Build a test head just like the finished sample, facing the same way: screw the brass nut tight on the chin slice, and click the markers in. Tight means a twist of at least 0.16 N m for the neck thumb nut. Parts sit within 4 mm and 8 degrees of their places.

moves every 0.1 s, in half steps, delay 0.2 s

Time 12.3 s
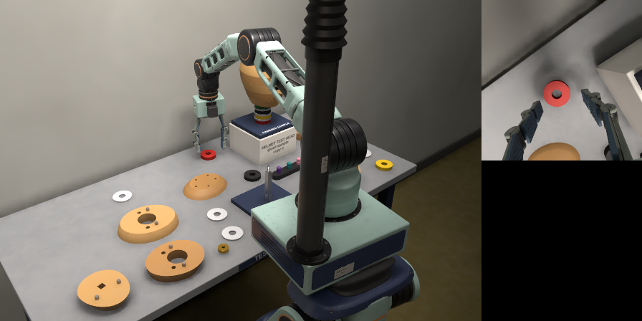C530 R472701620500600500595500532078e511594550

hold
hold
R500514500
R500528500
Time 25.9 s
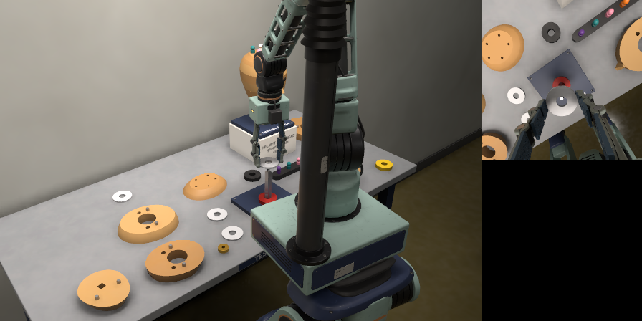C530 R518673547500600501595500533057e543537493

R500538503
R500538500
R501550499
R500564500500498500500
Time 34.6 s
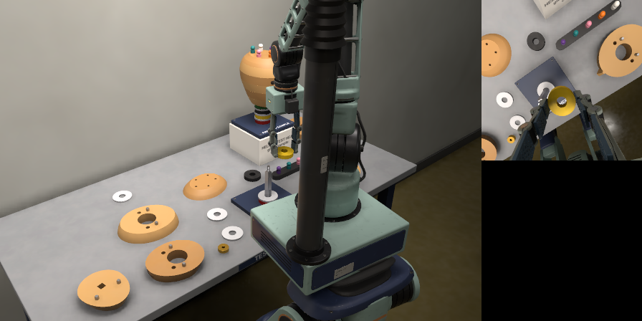C530 R527668551501600501595498533050e547536492

R475522490
hold
hold
hold
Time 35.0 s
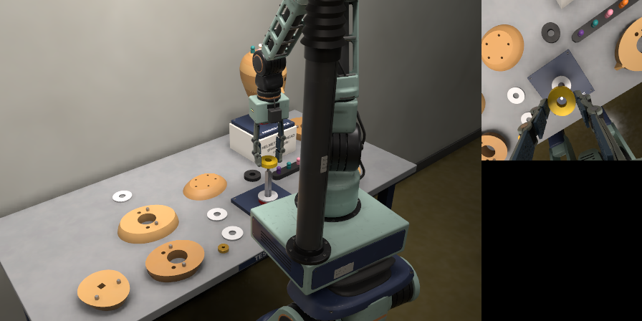C530 R518672547501600500595499533050e545537494

hold
R500514500
R500530500
R500536500
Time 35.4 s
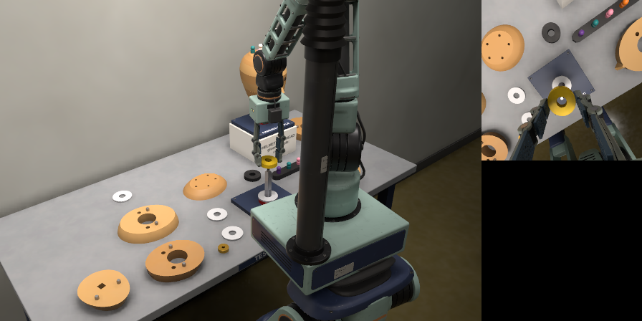C530 R518672547500600500595500533050e545537494

R500538500e505512541
R500548500
R499560501
R499568501500500500490
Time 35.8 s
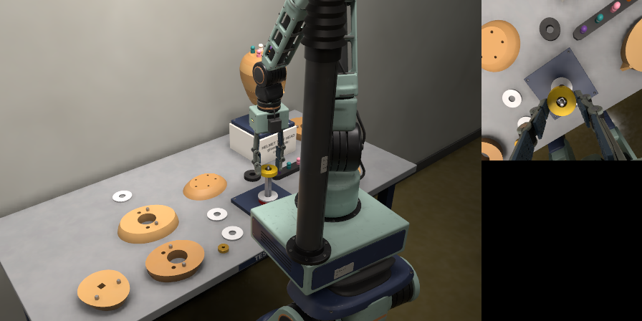C530 R518681547500600500595500533052e545539502

R500570500
R500556500
R500540500
R500520500
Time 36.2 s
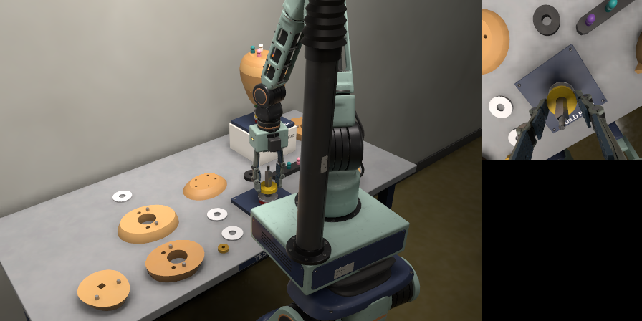C530 R518696547500600500595500533054e542545516

hold
hold
R500500500500500500515
hold
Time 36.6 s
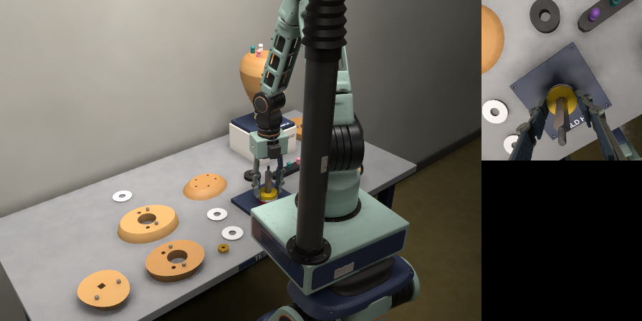C530 R518699547500600500595500533054e539548521

hold
hold
hold
hold
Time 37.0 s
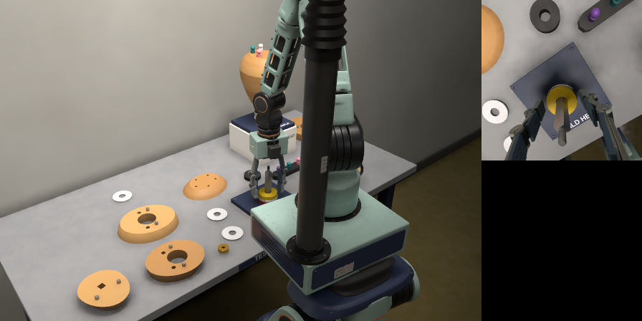C530 R518699547500600500595500533069e539548521

R499478501
R495460510500498500500
R482466530500494500500
R462484553500492500503
R433498563499490501500
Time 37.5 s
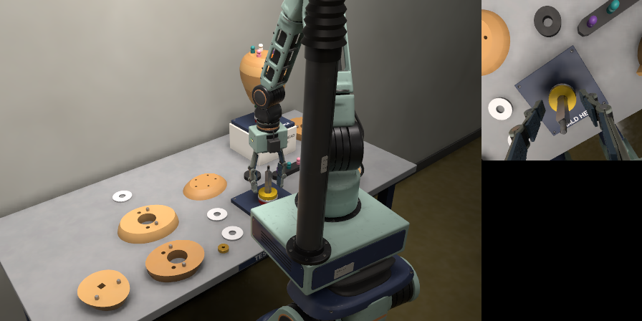C530 R517693550500600501594500535069e542546517

R411506559500490500500
R395510542
R386512520500498500503
R384510506501500501500
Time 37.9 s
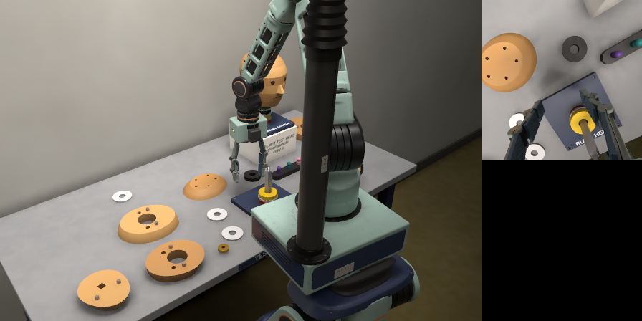C530 R501694561501600500592500540072e537550524

R380510501501502501500
R381508497e440534514
R381508497501502501504
R381506500501502501500
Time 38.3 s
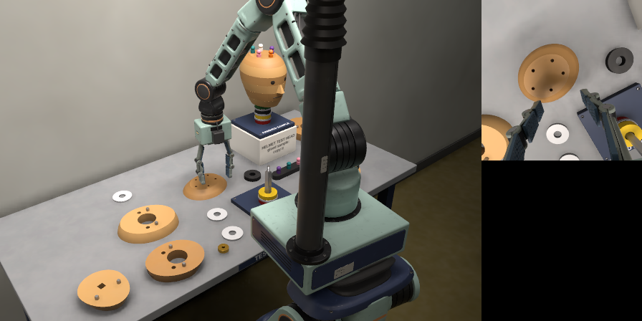C530 R472696562501600499592499540075e519560530

R378504500501502501500
R381506500501504501500
R383508498500504503503
R380512495
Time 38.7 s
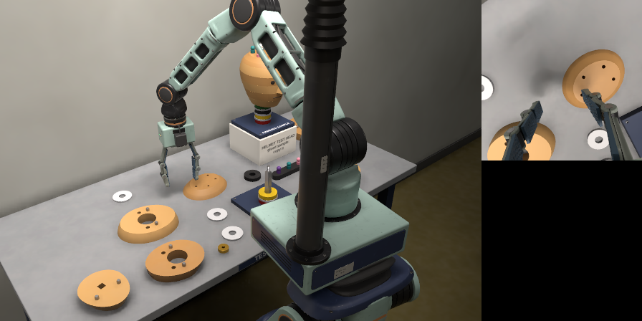C530 R446697562501600500593499537079e504570531

R381516494501504501500
R383518493
R388520493501504501500
R412520496
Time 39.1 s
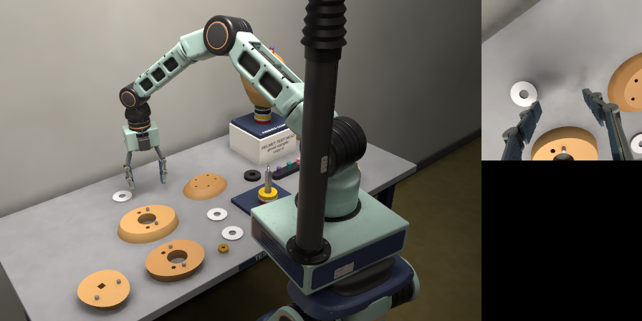C530 R423700561501600499594499535082e492581530

R438516497501502504500
R466508498501502504500
hold
hold
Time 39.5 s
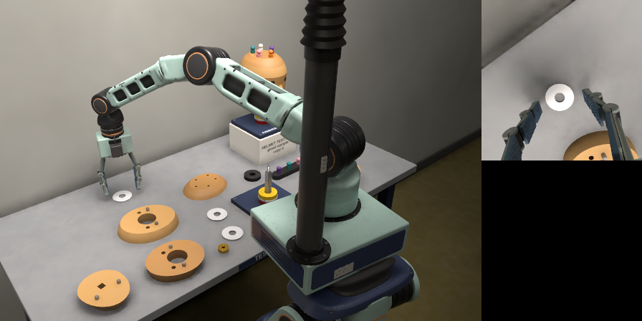C530 R406704560501600500594500533082e480598527

hold
hold
R500512500
R501524499
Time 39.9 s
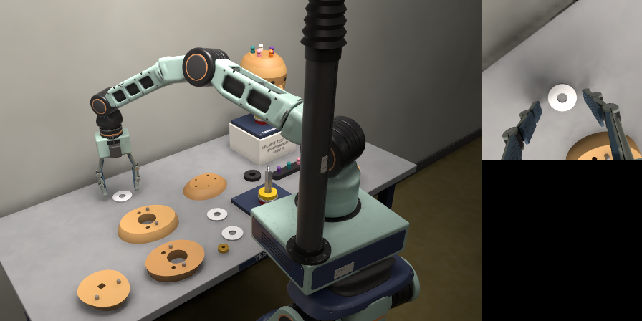C530 R406704560500600500594500533082e479598527

R501524499
R500514500
hold
hold
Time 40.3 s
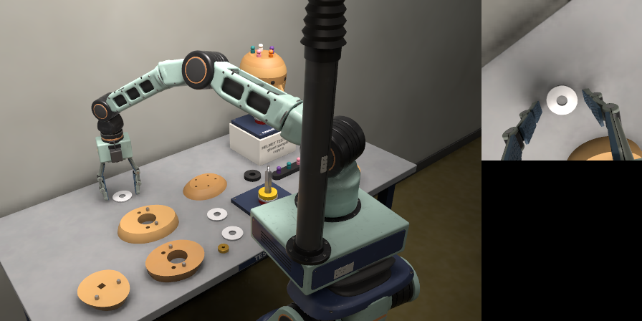C530 R406708560500600500594500533082e478601527

R500500500500500500467
hold
hold
hold
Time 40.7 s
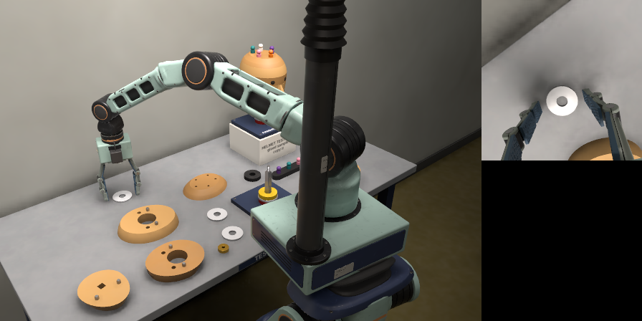C530 R406708560500600500594500533080e478601527

hold
hold
hold
hold
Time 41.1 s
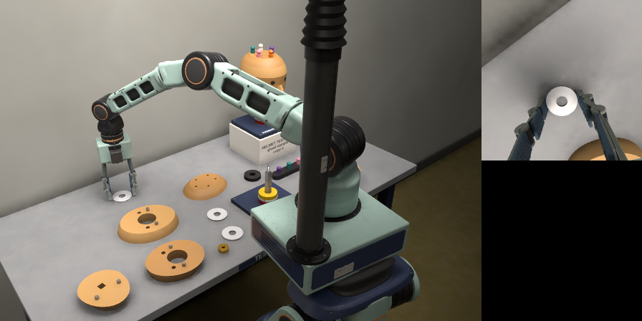C530 R406708560500600500594500533057e478601527

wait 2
R506478497
R516456497e520458504
R543442496e536430507
R571444495e555410507
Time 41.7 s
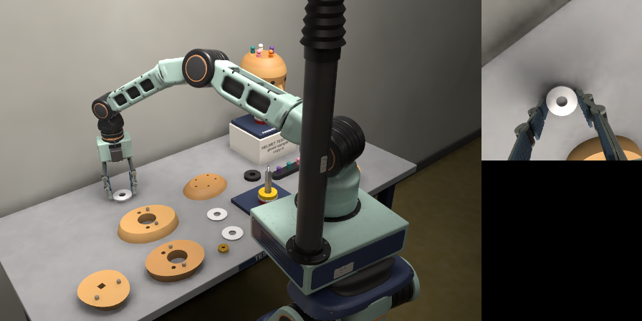C530 R407705560500600500594500533057e479599527

R592444492e568400503
R604446490e572404497
R607450487e575412491
R608450488
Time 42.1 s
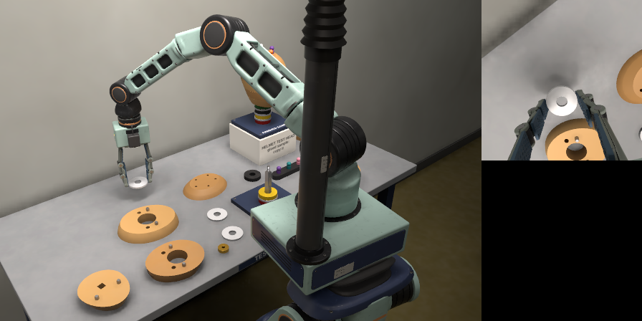C530 R423693558499600501594501533057e490580528

R608452488
R608452488
R610454490
R611456491
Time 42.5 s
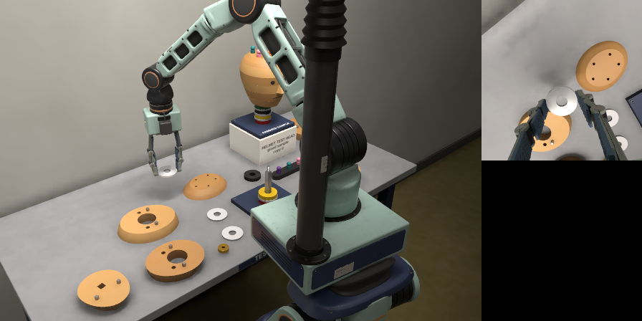C530 R446683555499600500594501533057e508561524

R610458490
R610460487
R612464487
R612468490
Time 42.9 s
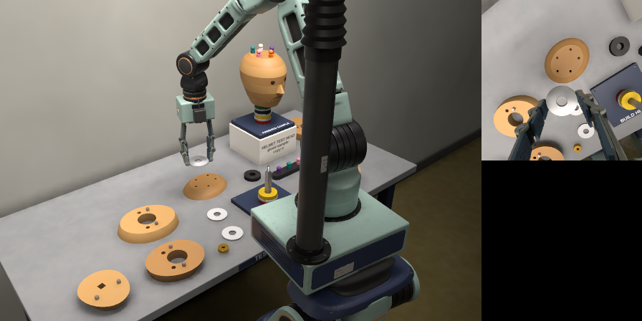C530 R470673553499600500594501533057e524548515

R614474489
R614484489
R612502487500500497500
R605520488
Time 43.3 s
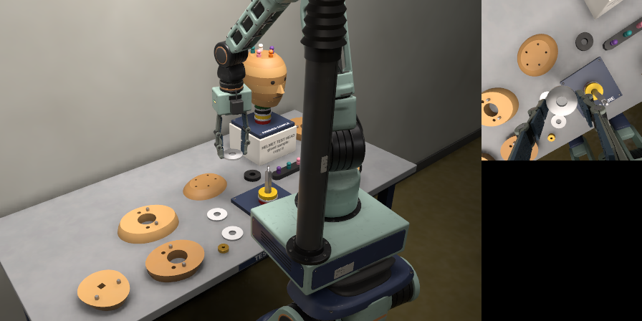C530 R496667550499600500594501533057e538539501

R581528488
R557528492
R529518496
hold
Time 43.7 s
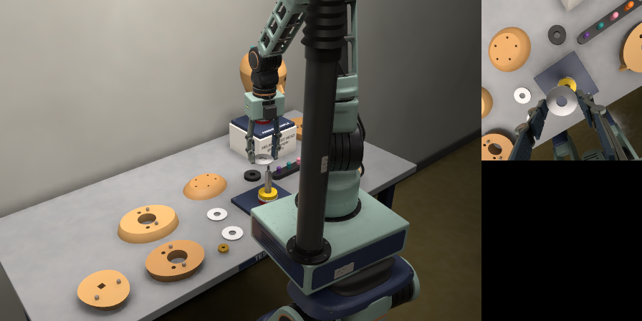C530 R516671548499600500594501533057e543537493

hold
hold
R500514500
R500528500
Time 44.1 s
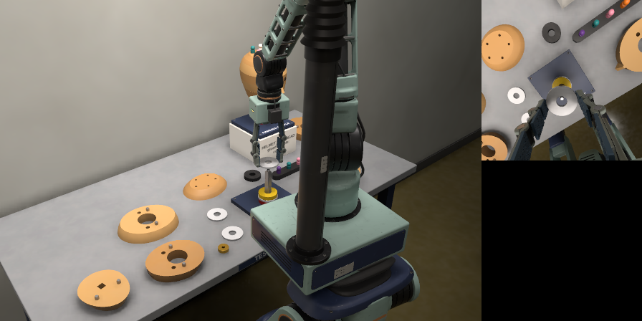C530 R518672547500600500594500533057e544537494

R499534501
R500536500
R500542500
R500548500
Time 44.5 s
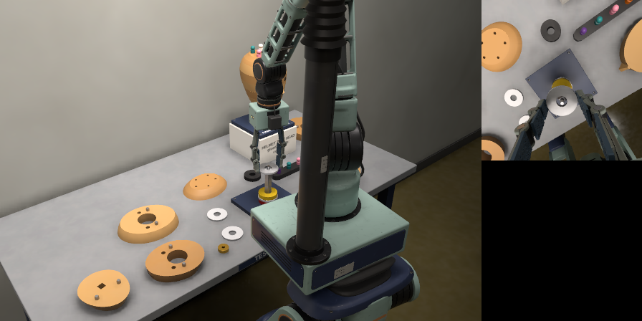C530 R518678547500600500594500533057e543538499

R500558500
R500564500
R500552500
R500534500
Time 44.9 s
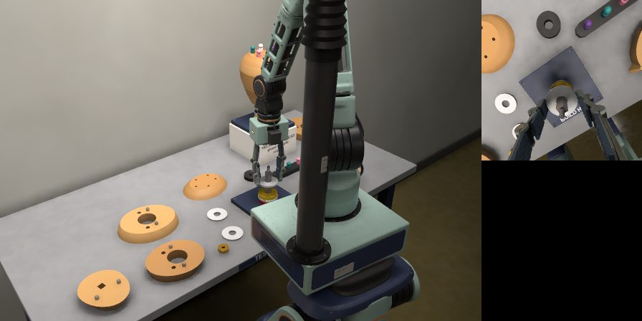C530 R518690547500600500594500533057e541542510

R500516500
hold
hold
R500500500500500500516
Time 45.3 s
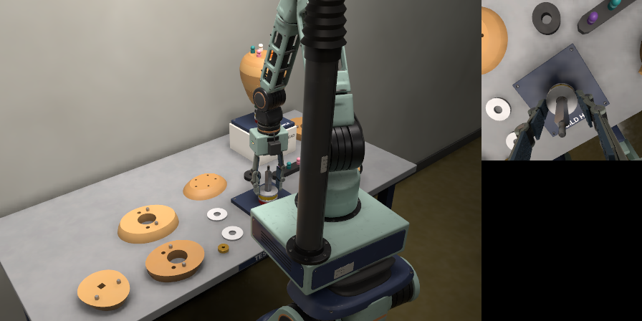C530 R518697547500600500594500533057e538546517

hold
hold
hold
hold
hold
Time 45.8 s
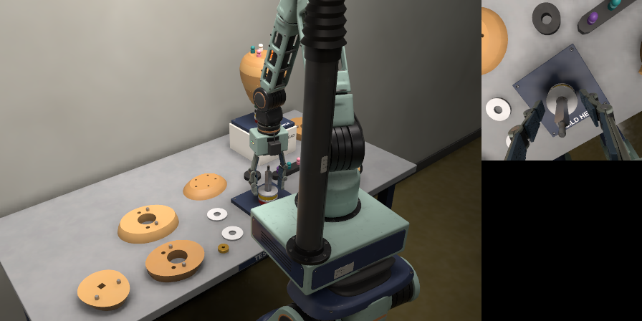C530 R518697547500600500594500533073e538546517

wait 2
R500468500
R500434500
R500410500
R500402500
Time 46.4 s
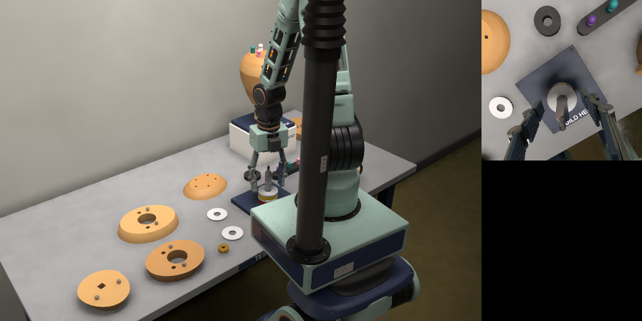C530 R518692547500600500594500533073e539545515

R500410500
R499426499
R499460501
R499488501
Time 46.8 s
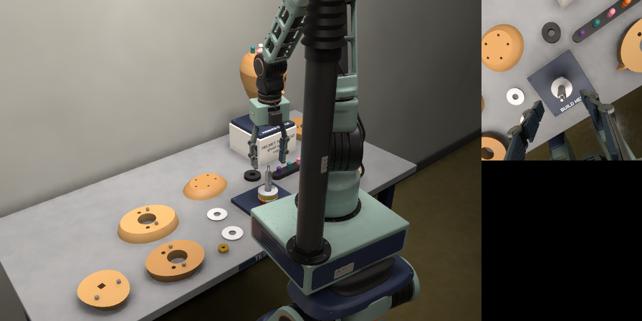C530 R518672547500600501594500533073e544537495

hold
R500500500
hold
B500495500
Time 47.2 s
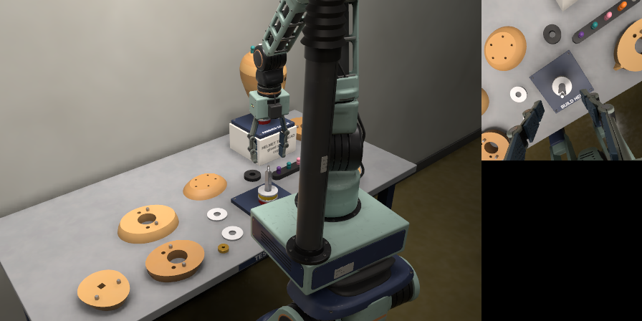C530 R518669547500600500594500533073e544536491

B500488500
B499480500
B499474500
B499470500
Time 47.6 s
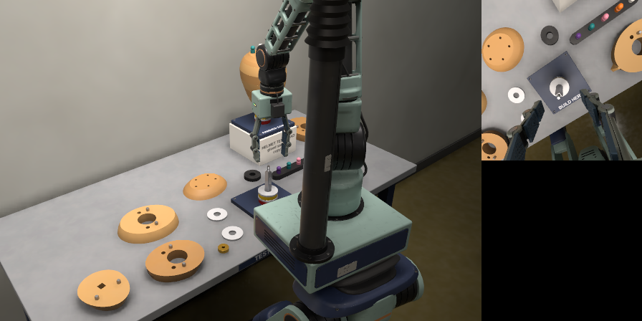C530 R521669549500600500594500533073e546536492

B500471500
B500474499
B500479499
B500486500
